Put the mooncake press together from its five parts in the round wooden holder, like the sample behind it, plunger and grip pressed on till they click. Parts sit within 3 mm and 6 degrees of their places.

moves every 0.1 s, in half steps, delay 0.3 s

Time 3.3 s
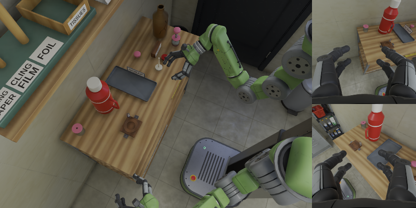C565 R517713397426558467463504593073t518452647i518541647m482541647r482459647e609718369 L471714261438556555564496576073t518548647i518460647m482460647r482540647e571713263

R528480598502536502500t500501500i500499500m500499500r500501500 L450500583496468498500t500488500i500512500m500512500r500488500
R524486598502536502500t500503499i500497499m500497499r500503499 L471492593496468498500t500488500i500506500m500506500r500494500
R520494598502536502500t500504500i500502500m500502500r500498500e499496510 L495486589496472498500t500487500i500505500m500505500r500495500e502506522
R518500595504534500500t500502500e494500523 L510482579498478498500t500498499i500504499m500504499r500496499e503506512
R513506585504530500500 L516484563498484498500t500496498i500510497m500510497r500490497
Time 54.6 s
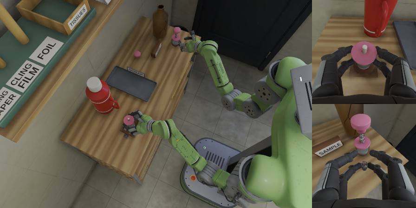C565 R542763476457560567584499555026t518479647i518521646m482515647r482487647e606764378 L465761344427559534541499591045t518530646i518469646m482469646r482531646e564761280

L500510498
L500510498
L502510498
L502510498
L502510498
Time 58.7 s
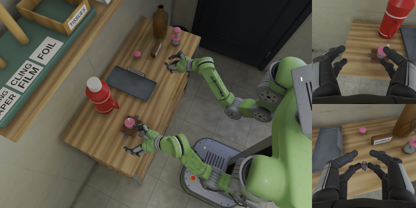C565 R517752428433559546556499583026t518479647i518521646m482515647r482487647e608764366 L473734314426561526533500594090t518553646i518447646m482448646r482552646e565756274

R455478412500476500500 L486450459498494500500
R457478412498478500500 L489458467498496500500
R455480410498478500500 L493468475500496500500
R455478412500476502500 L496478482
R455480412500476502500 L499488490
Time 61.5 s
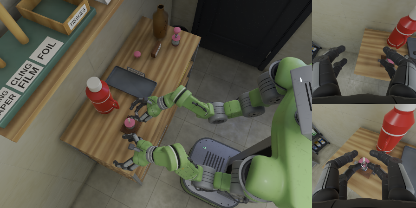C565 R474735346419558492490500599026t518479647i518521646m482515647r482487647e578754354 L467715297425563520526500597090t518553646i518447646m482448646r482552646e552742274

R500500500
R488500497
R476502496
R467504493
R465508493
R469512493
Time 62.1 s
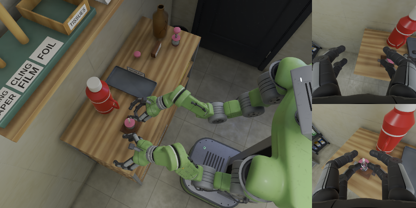C565 R472735346419558492490500599026t518479647i518521646m482515647r482487647e578754354 L467715297425563520526500597090t518553646i518447646m482448646r482552646e552742275

R475520494
R488530499
R498536500
R504540502
R504538502
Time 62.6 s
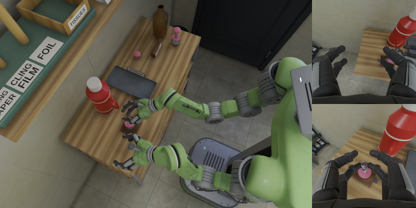C565 R463739344419558492490500599026t518479647i518521646m482515647r482487647e573752354 L467715297425563520526500597090t518553646i518447646m482448646r482552646e552742275

R502536502
R502530500
R502522500
R504516500
R504508502
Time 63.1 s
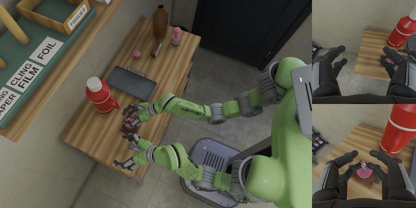C565 R463750344419558492490500600026t518479647i518521646m482515647r482487647e578756354 L467715297425563520526500597090t518553646i518447646m482448646r482552646e552742275

hold
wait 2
Rm500503499r500497499
hold
hold
R502498500m500505500r500496500
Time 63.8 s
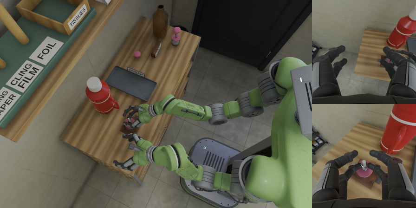C565 R463753344419558492490500599026t518479647i518521646m482515647r482487647e579757354 L467715297425563520526500597090t518553646i518447646m482448646r482552646e552742275

Rm500505501r500495501
Rr500495501
Rr500495501
hold
Rr500498500
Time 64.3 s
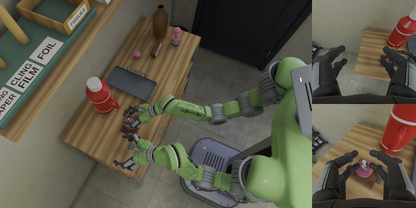C565 R463753344419558492490500599026t518479647i518521646m482522646r482480646e579757354 L467715297425563520526500597090t518553646i518447646m482448646r482552646e552742275

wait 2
R516494502t500494500i500506501m500505500r500495500
R532490503t500488500i500512501m500511500r500490500
R547486505t500487500i500514500m500513500r500488500
R553484511r500491500
R550488535500502500500
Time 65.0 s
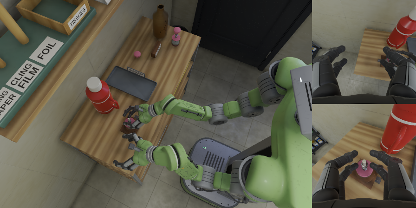C565 R464752344419558492490500599029t518477647i518522646m482523647r482476647e580758354 L467715297425563520526500597090t518553646i518447646m482448646r482552646e552742275

R540494562500504500500
R525500586500504500500
R514502601500506500500
R509504606500506500500
R509504604500506500500
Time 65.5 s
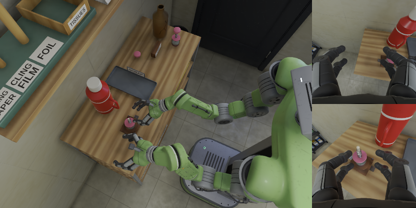C565 R476750352418557493491500600055t518465647i518536646m482535647r482465647e589761357 L467715297425563521526500597090t518553646i518447646m482448646r482552646e552742275

R509502606500506502500
R509502604500506502500
R507504604502506500500
R507504606502506500500
R509504606500506500500
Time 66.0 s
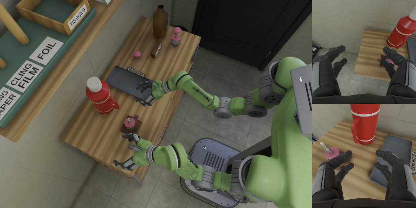C565 R479751380418557496496501600055t518465647i518536646m482536647r482465647e590760365 L467715297425563521526500597090t518553646i518447646m482448646r482552646e552742275

R508504604500508500500
R508504602500508502500
R509504604502506502500
R508508602502506500500
R506512602500506500500
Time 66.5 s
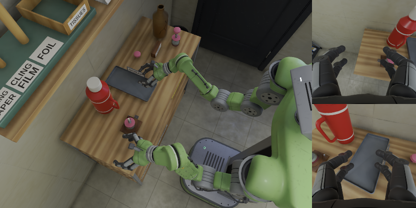C565 R480752409418557501501501600055t518465647i518536646m482536647r482465647e588758376 L467715297425563520526500597090t518553646i518447646m482448646r482552646e552742274

R506512602500506502500
R508512598502506502500
R509512588502506500500
R508512576500506500500
R504510562
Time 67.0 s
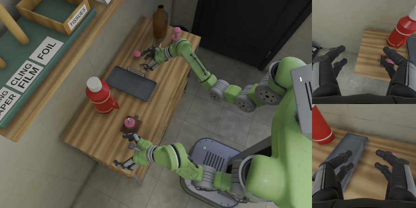C565 R482755437417556505506501600055t518465647i518536646m482536647r482465647e585753388 L467715297425563520526500597090t518553646i518447646m482448646r482552646e552742274

R503508552502504502500
R504506538
R505502526500504500500
R503500512
hold
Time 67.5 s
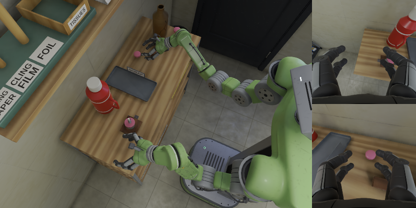C565 R483759459417556508510500599055t518465647i518536646m482536647r482465647e583748399 L467715298425563520526500597090t518553646i518447646m482448646r482552646e552742274

hold
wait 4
R500498496
hold
hold
hold
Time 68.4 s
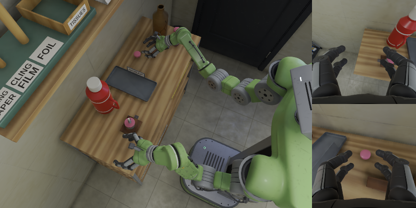C565 R483759461418556509512500599055t518465647i518536646m482536647r482465647e583747400 L467715298425563520526500597090t518553646i518447646m482448646r482552646e552742275

R492504501
R482512504
R472520505502498500500
R466526505
R460528506
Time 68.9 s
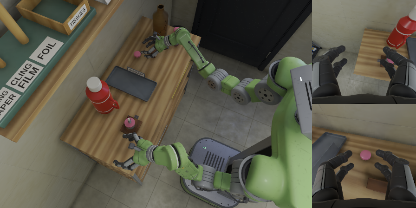C565 R482760461418556509511500599055t518465647i518536646m482536647r482465647e583747400 L467715297425563520526500597090t518553646i518447646m482448646r482552646e552742275

R460530506
R466526503
R470522501
R478516500
R486510499
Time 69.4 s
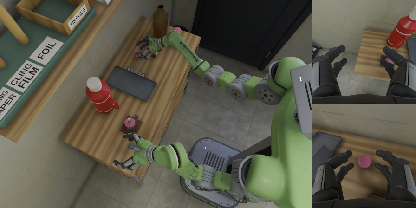C565 R472768464418556509510500599055t518465647i518536646m482536647r482465647e577743402 L467715298425563520526500597090t518553646i518447646m482448646r482552646e552742275

hold
R500498498
hold
hold
hold
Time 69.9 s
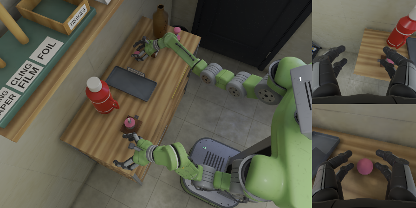C565 R467772464418556509511500599055t518465647i518536646m482536647r482465647e573739404 L467715298425563520526500597090t518553646i518447646m482448646r482552646e552742274

Rm500496501r500504501
hold
Rm500496500r500504500
Rm500495500r500505500
Rm500495500r500505500
Rm500495500r500505500
Rm500495500r500505500
Rm500495500r500505500
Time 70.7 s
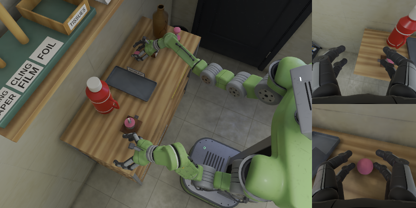C565 R467772464418556509511500599055t518465647i518536646m482531647r482469647e573740404 L467715298425563520526500597090t518553646i518447646m482448646r482552646e552742274

Rr500505499
Rm500495499r500505499
hold
hold
R502484498
R501470494
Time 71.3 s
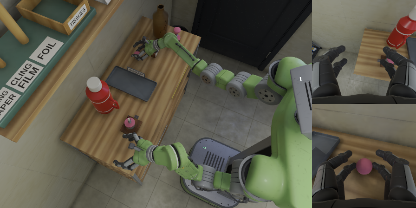C565 R467772464418556509511500599055t518465647i518536646m482528648r482473648e573740404 L467715297425563520526500597090t518553646i518447646m482448646r482552646e552742274

R504460479
R508456461500498500500
R512454442500496500500
R513452430500496500500
R514454416500496500500
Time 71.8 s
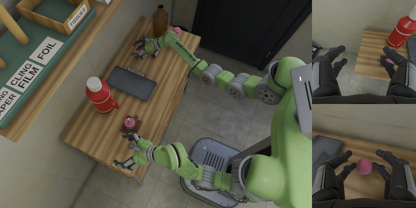C565 R467766461418556509511500599055t518465647i518536646m482528648r482473648e574740403 L467715298425563520526500597090t518553646i518447646m482448646r482552646e552742274

R515454408500496500500
R514456404498494500500
R512460402498494500500
R510466398500494500500
R510470397500492500500
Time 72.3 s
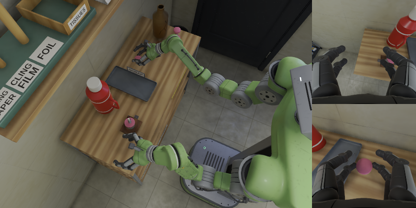C565 R471753440417556507508499600055t518464647i518536646m482528648r482473648e578747392 L467715297425563520526500597090t518553646i518447646m482448646r482552646e552742275

R508474397498492500500
R506476397498494500500
R505480395500494500500e506514461
R505482395500492500500e504512461
R505484395e506508463
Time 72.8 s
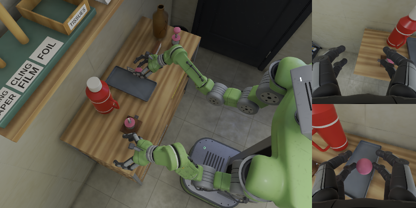C565 R473745410417556502502500600055t518464647i518536646m482528648r482473648e582752378 L467715297425563520526500597090t518553646i518447646m482448646r482552646e552742275

R508482397500494500500e506504463
R510486397500492500500e506504463
R510484397498492500500e505502465
R510484398498494500500e503502466
R510484402500494500500e501500466
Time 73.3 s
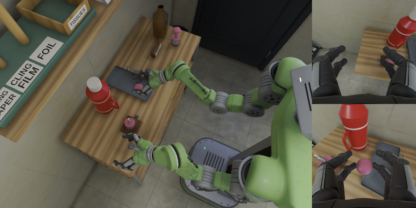C565 R475741384417556498497499600055t518464647i518536646m482528648r482473648e584754369 L467715297425563520526500597090t518553646i518447646m482448646r482552646e551742275

R511486410e501498470
R512488420498496500500e501498474
R509490435498496500500e498500480
R509492449500496500500
R506492461
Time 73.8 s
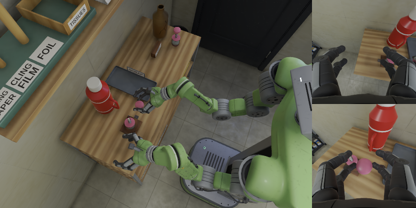C565 R477737358417556494493500600055t518464647i518536646m482528648r482473648e585755360 L467715297425563520526500597090t518553646i518447646m482448646r482552646e552742275

R505494473500498500500
R505496485
hold
hold
hold
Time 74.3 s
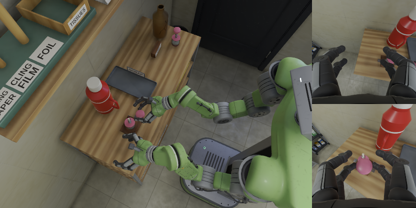C565 R478736346418556492490500600055t518464647i518536646m482528648r482473648e585754355 L467715297425563520526500597090t518553646i518447646m482448646r482552646e551742275

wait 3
R504498502
hold
R502500502
hold
hold
R488498497
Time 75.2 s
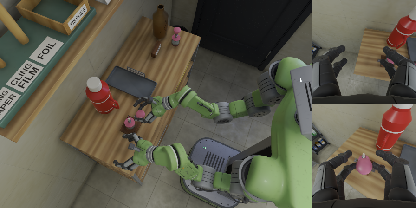C565 R479735346418556492490500599055t518464647i518536646m482528648r482473648e585755355 L467715297425563520526500597090t518553646i518447646m482448646r482552646e551742275

R472500497
R457502494
R449504493
R451504493
R461506494
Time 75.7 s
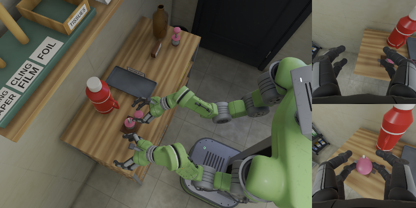C565 R475736346418556492490500599055t518464647i518536646m482528648r482473648e583754355 L467715297425563520526500597090t518553646i518447646m482448646r482552646e551742275

R478510498
R494512499
R502514500
R502512502
R502512502
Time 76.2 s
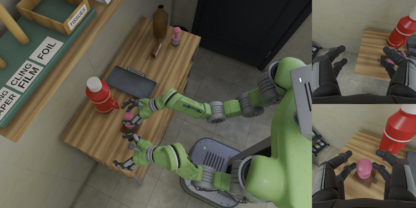C565 R463738345418556492490500599055t518464647i518536646m482528648r482473648e575751354 L467715297425563520526500597090t518553646i518447646m482448646r482552646e552742275

R502512502
hold
hold
hold
Rm500506500r500494500
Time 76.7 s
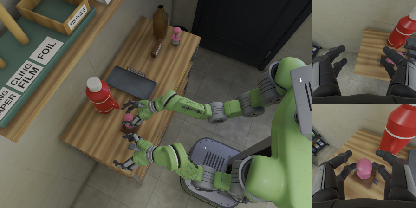C565 R463742345418556492490500599055t518464647i518536646m482528648r482473648e577752354 L467715297425563520526500597090t518553646i518447646m482448646r482552646e552742275

hold
Rm500506501r500494501
Rm500505500r500495500
Rm500503499r500496499
Rm500502499
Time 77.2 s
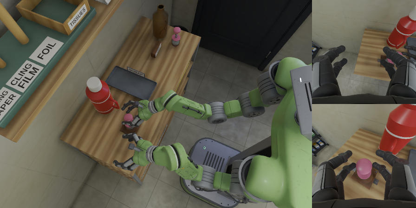C565 R463742345418556492490500600055t518464647i518536646m482531648r482469648e577752354 L467715297425563520526500597090t518553646i518447646m482448646r482552646e552742275

Rm500501499
hold
hold
R506484499t500506500i500495500m500494500r500506500
R508472499t500511500i500489500m500488500r500512500
R508472501t500512500i500488500m500488500r500512500
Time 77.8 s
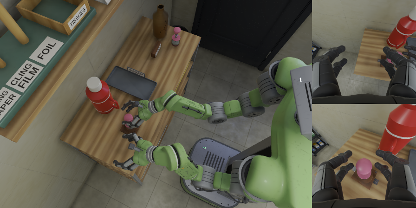C565 R463742345418556492490500600055t518464647i518536646m482536647r482464647e577752354 L467715297425563520526500597090t518553646i518447646m482448646r482552646e552742275

R506482501t500512500i500488500m500487499r500513499
R504492502t500505500i500489500m500494500r500506500
Rt500505500i500495500m500494500r500506500
Rt500504500i500495500m500496500r500505500
Rt500504499i500496499m500495498r500505498
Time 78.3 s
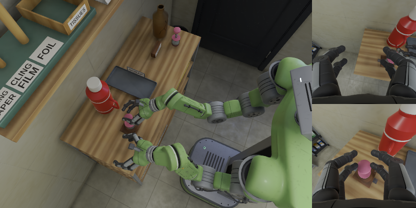C565 R464737345418556492490500600028t518479647i518523647m482522647r482478647e576751354 L467715297425563520526500597090t518553646i518447646m482448646r482552646e552742275

Rt500502500i500498500m500498500r500502500
hold
hold
R502502500
R502506500
R504510502
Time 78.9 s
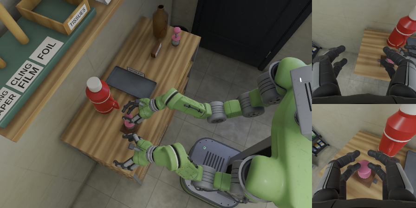C565 R464737345418556492490500600017t518484647i518517646m482517647r482483647e576750354 L467715297425563520526500597090t518553646i518447646m482448646r482552646e552742275

R504512502
R502516502
R502520500
R502526502r500501500
R502532502500500496500
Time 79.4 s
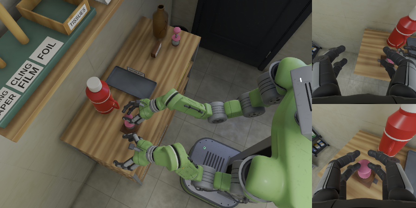C565 R464738345417555492490500599017t518484647i518517646m482517647r482483647e577751354 L467715297425563520526500597090t518553646i518447646m482448646r482552646e552742275

R500538502
R500544502m500499500
R500546502r500501500
R500548502
R500550502
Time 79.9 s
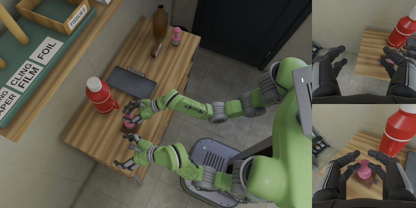C565 R465739344416554491490500599017t518484647i518517646m482517646r482483647e578752354 L467714297425563520526500597090t518553646i518447646m482448646r482552646e551742275

Rr500501500
Rm500498501
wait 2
R500518502t500494500i500506500m500504501r500495500
R500490502t500488500i500511500m500512501r500488500
R502472502t500484500i500516500m500520501r500480500
